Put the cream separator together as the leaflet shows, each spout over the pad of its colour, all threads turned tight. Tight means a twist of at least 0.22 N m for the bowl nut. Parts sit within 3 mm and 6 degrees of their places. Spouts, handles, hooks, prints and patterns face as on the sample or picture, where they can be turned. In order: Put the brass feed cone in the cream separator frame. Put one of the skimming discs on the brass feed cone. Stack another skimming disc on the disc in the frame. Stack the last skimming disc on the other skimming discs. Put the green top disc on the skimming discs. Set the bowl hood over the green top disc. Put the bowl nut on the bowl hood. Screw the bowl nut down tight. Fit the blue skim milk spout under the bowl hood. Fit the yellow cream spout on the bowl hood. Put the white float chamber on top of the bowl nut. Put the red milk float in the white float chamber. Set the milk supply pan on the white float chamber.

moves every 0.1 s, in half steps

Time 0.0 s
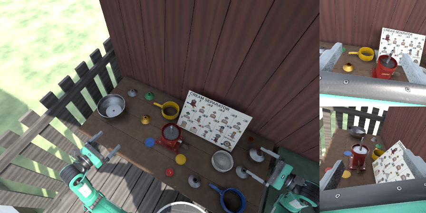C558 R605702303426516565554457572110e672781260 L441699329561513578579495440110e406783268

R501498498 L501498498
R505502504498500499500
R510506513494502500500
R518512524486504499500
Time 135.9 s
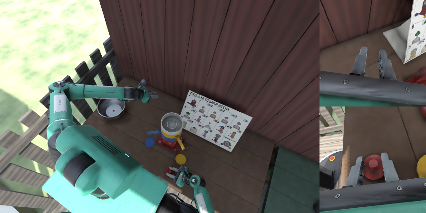C558 R512798311429557541550500587028e563742201 L495748426575557534541500409022e366688391

hold
hold
R501498498
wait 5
R500500500
hold
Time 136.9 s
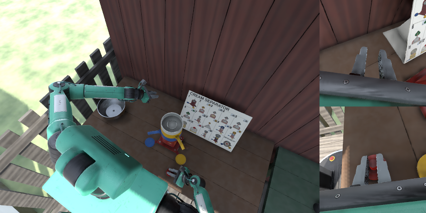C558 R512798311429557541550500586015e563742201 L495748426575557534541500409022e366688391

hold
R498498499
hold
hold
Le499518493
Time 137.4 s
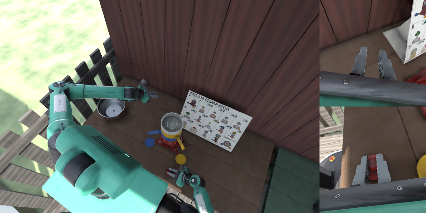C558 R511798311429557541550500586015e563742201 L495748426575557534541500409022e366688391

Le495536485
Le495546481
Le496552477
Le497554475
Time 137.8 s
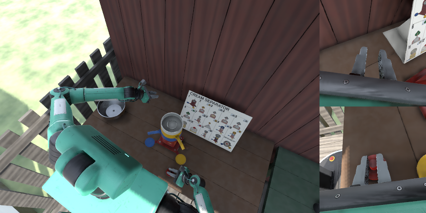C558 R511798311429557541550500586015e563742201 L495747426575557534541500409022e365697387

Le500554474
Le503558471
Le506562468
Le510564465
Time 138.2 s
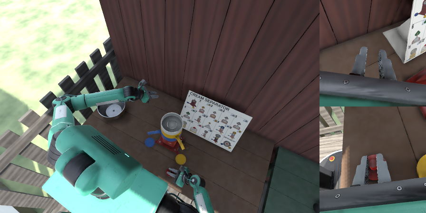C558 R511798311429557541550500586015e563742201 L495747426575557534541500409022e365710381

Le515564463
L500500496e518566460
Le524568456
Le532570452
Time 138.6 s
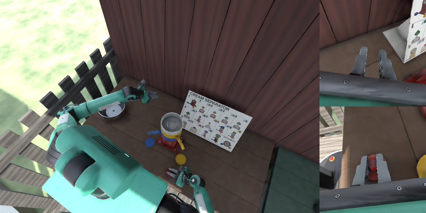C558 R511798311429557541550500586015e563742201 L495748426575557534541500409022e368724372

Le539570451
Le547570448
Le554568444
L501498498e562566443
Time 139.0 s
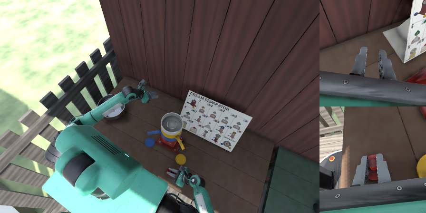C558 R511798311429557541550500586015e563741201 L495747426575557534541500409022e377739360

Le570562442
Le576554444
L499500497e554534461
Le523512485
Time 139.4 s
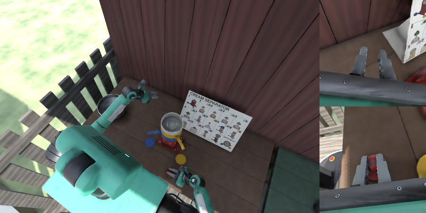C558 R512798311429557541550500586015e563742201 L495747426575557534542500409022e391750348

hold
L498498499500500500500
hold
R501496498 L498498499
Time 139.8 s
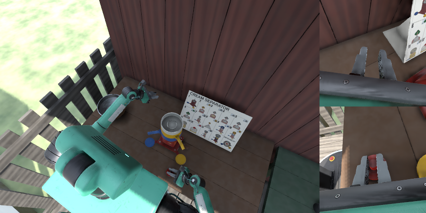C558 R512798311429557541550500586015e563742201 L495748426575557534541500409022e391750348

R501484498 L485500500500498500500
R500466500 L465504501499494502500
R499440504499500497500 L434512504499486502500
R500418511e519490501 L410516505499482502503e452504459
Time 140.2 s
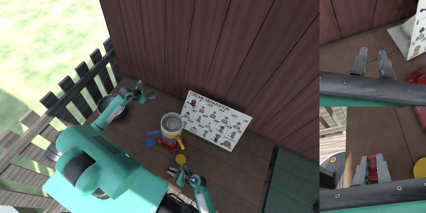C558 R512791312429558541550500586015e565740201 L487749427572558538546500411022e386750345

R500404515500502500500 L396520508499480504500
R501396520 L391522508499478504504
R500392522 L389524508499476504500
R500394522500502500500 L387522507499476504500
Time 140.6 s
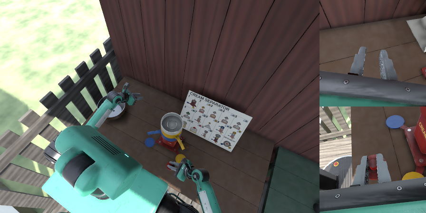C558 R512769316430558542551500586015e571738203 L464754429564560548560500420026e373750335

R500394522 L387522507499476504500
R500394522502502501500 L387522509497478501500e460494450
R502394522502502501500 L389522508497478501503e464494451
R501394524 L387524507499476504500
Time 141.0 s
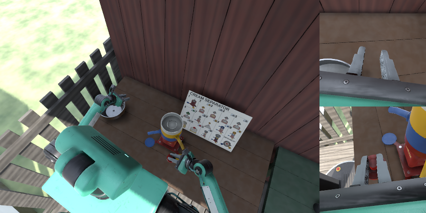C558 R512746321431558543553500585015e577737212 L439760431554562557573499432029e362748323

R500394528500502500500e521506577 L387522507499476504500
R502396533e520506590 L387522507497476503500
R501400541502502501500 L387522507497476503500
R500410548 L387524507497478501500
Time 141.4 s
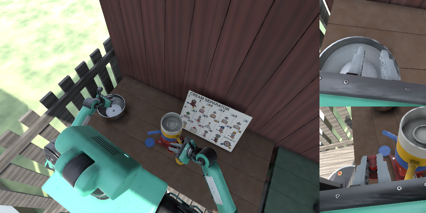C558 R513723329431558544554500584015e582738231 L414765433541565564584500446029e355746314

R501432552500502500500 L388522505497478501503
R501456556 L392520507497478503500
R503482568500502500500 L408518504499480504500
R504504581502504501500 L424514502499484502500
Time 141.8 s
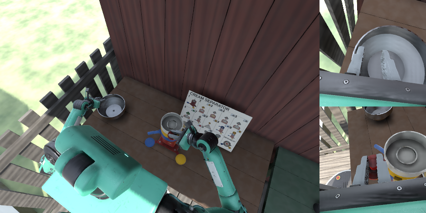C558 R513714342432558545555500584015e583736251 L391770435530566568592500460032e351743308

R504522588 L448508501500488500500
R505532586 L470504499500492500500
R505532573500502500500e473508545 L488502497
R504528555
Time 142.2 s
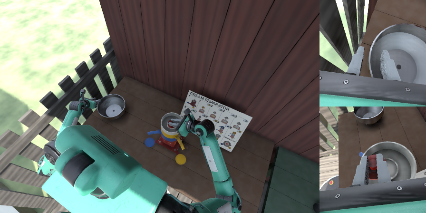C558 R514719359432558546556500583015e578737264 L383772435526567570594500465032e350743306

R503520536 L501496498
R502510518
R502504505
hold
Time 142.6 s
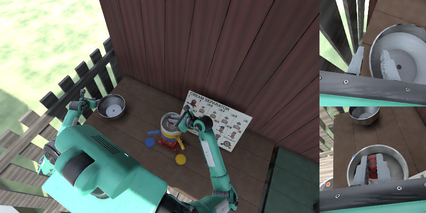C558 R515723367433558546557500582015e577738267 L383772435526567570594500466032e351743306

R501498496500502500500
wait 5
R501498496
hold
hold
hold
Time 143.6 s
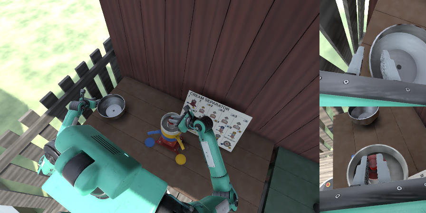C558 R515723367433558547557500582015e577738266 L383772435526567570594500466032e351743306

L503512503499500502491
R501500498 L504524510499500502488
R501514498 L504528510
R501526498 L503526508
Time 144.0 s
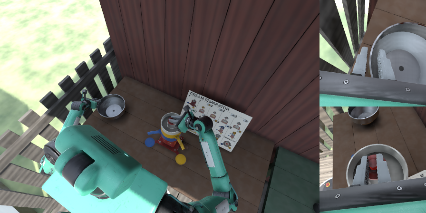C558 R515724367433558546557500582015e576738266 L384776438525567570594500466020e352744308

R501534496 L504522506
R501536496 L504522506
R501530496 L504522506
R501522498 L504522506
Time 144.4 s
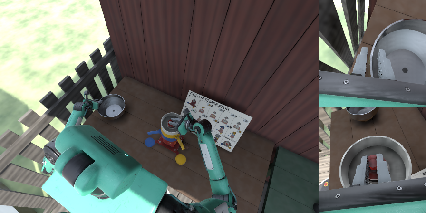C558 R515731367433558547557500582015e575740262 L384781439525567570594500465020e354745310

R501518498 L504520506
R501514498 L502518505
R501508496 L501508503
hold
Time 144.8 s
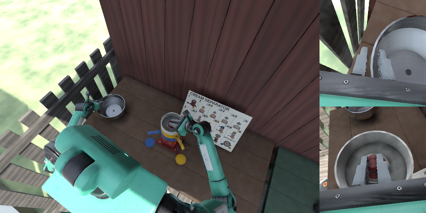C558 R515735367433558547557500582015e575741261 L385786441525567570594500465020e355746311

hold
R500500496500500500517 L501496498500500500480
hold
R499500497
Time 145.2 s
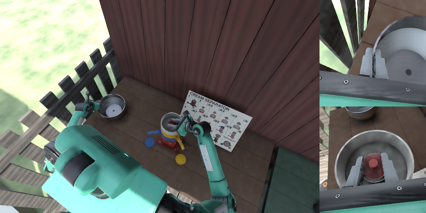C558 R515735367433557547557500582032e574741260 L385786441525567569594500465003e355746311

hold
hold
hold
R504484495 L501482496
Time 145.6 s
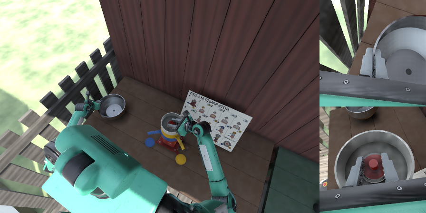C558 R515735367433558547557500582032e574741261 L385786441525567569594500465003e355746311

R508470490 L503462497
R514456486 L516436493501506498500
R519450484500500500504e516486509 L531414487501512498500
R529462481500504500500e516490493 L542400482501514498500
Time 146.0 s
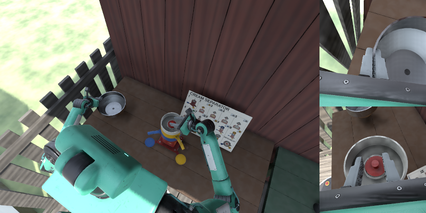C558 R518726364433558547558500582036e578739262 L389771439529567568592501460003e352743312

R539482477500510500510e516494472 L548396482501514498500
R557494465500518500500 L553394480499516497500
R572500455500524500506 L554396478499516497500
R583500449502524501500 L554396478501518498500
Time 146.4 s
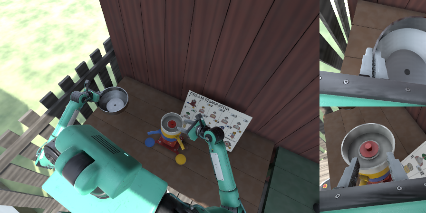C558 R532725357441558556569500573051e582737250 L400749435537567564586501449003e346739317

R589502445502520501505 L554398478501518498500
R589502443500516500500e521478409 L556398479501518498500
R589500443500514500507e518476412 L558400480501518498500
R589502443500516500500 L561404477499518497500
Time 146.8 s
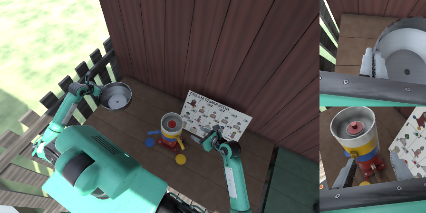C558 R551725345448558563577500563063e587733229 L413728431546567558578501438003e342732327

R589506443500518500507 L567410473499518497500
R589512445500520500500 L575416469501520498500e504472571
R585518448500522500507 L582424468501520498500e512472574
R572524453500522500500 L589434466499520497500e515468577
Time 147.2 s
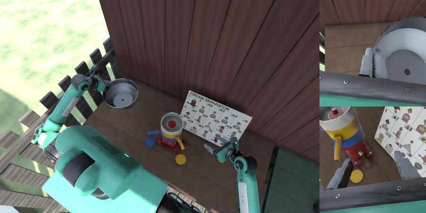C558 R570728333459558570586500551077e587726209 L430711425554567551568501427003e342726343

R558526463500520500503 L594442464499520497500e521470577
R539522477500514500500 L597454461499522497500e532476575
R523516485500510500500 L600464460499522497500e547484572
R509508493 L604476462499520497500e559496569
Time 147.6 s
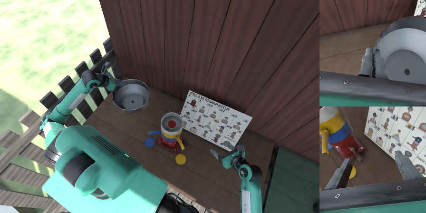C558 R578733329466558574591500542080e584724200 L451702416561567542556501417003e349720359

L606484460499518497500e574506564
L607490459498518499500e585516557
L608494457499518497500e592520550
R499498497 L608496457499518497500e597522543
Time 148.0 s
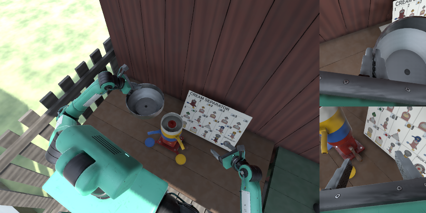C558 R578733329466558574591500542080e583724199 L475701408566567534545501411003e366722372

L605498458499516497500
L604498460497514497500
L605500458496514499500
L605504458498514499500
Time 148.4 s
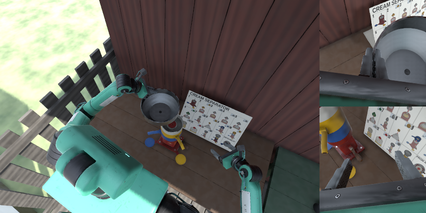C558 R578733329466558574591500542080e583724199 L498701399569567526535501406003e388725379

L602506461499516497500
L588512464499518497500e580514499
L571516468496520499500
L542516480496518499500
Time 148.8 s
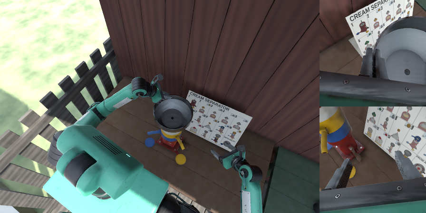C558 R578733329466558574591500542080e583724199 L517705391572567516522500402003e405728380

L514510491499512497500
L500504496499506497500
hold
hold
hold
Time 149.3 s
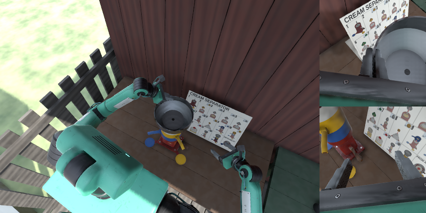C558 R578733329466558574591500542080e583724199 L518706391573567514518501402003e406728379

hold
L496498500496500499500
R494498500 L493498501
R493496501
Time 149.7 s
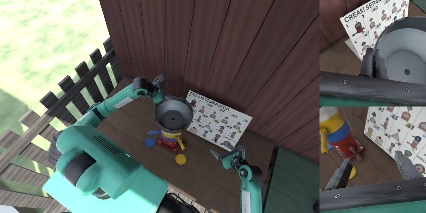C558 R577733329466558574591500542080e583724199 L517706391573567513518500402003e405728379

hold
hold
L494514498497500501500
L493528497496500500500
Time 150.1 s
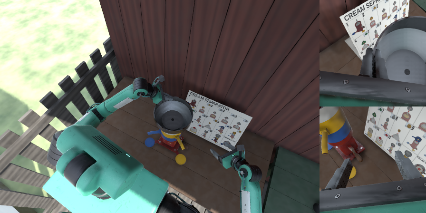C558 R577732329466558574591500542080e584724200 L517709391573567513518499402003e404729379

L494530500494500500500
L496524500
L496520499
L496516499
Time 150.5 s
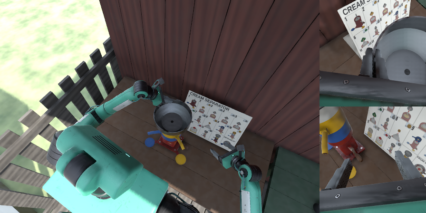C558 R577732329466558574591500542080e584724200 L517714391573567512518497402003e402731376

hold
L496500499500500500513
hold
hold
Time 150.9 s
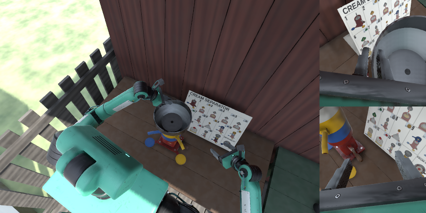C558 R577732329466558574591500542080e584724200 L517715391573567512518498402016e401732376

hold
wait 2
L496484499
L494468498
L494454498
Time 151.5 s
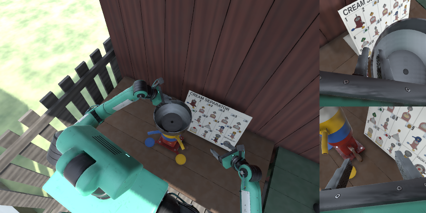C558 R577732329466558574591500542080e584724200 L516713391573567512518498402016e402730377

L494450500500500500506
L489460506501498498500
L482478519501494496519
L471498540502490494500
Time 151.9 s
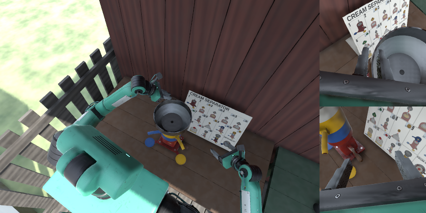C558 R577732329466558574591500542080e584724200 L515704393573567513519498402016e403727380

L459514561502488494535
L451528573503486493500e446514479
L449534581505484493530e444516473
L448536583505484493500e446512474
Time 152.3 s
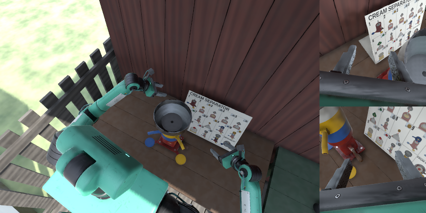C558 R577732329466558574591500542080e584724200 L505710409575563522530499405067e391729376

L449534579506484491510e452510474
L457530565505486493500
L465524551504490495503
L476514533503492497500
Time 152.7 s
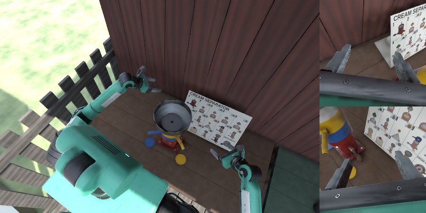C558 R577732329466558574591500542080e584724200 L496716424575558532539500408080e382731372

L486508520
hold
hold
hold
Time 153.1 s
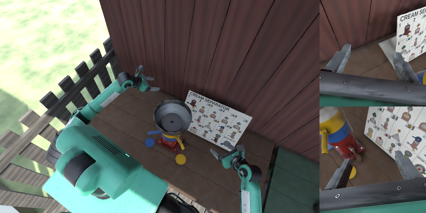C558 R577732329466558574591500542080e584724200 L494718427575557534541500409080e381731371

hold
hold
L499498497
hold
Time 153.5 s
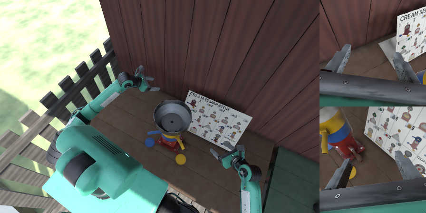C558 R577732329466558574591500542080e584724200 L495718426575558534541500409080e381731371

hold
hold
hold
hold
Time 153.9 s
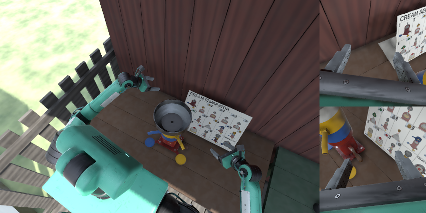C558 R577732329466558574591500542080e584724200 L495718426575558534541500409080e381731371

done
